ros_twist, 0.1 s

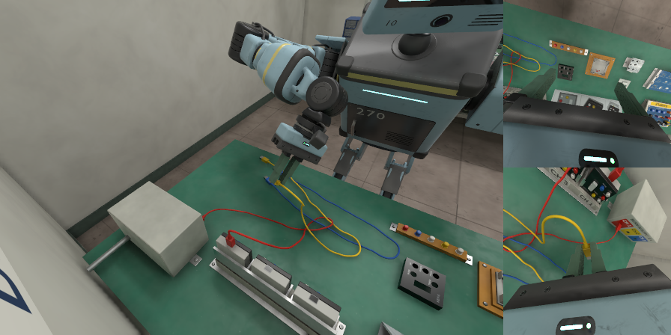R 588 -142 151, 53 -22 -82, 56 -63 54, 14. L 443 289 286, 0 0 -100, 0 100 0, 110. Base. Camera 936 49 536, -60 -46 -66, -58 81 -4

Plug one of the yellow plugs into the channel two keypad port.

right_twist: {linear: {x: 0.152, y: 0.177, z: 0.061}, angular: {x: 0.60, y: -0.75, z: -0.42}}
right_gripper: {position: 0.000}
left_twist: {linear: {x: 0.000, y: 0.000, z: 0.000}, angular: {x: 0.00, y: 0.00, z: 0.00}}
left_gripper: {position: 0.110}
cmd_vel: {linear: {x: 0.000, y: 0.000}, angular: {z: 0.00}}
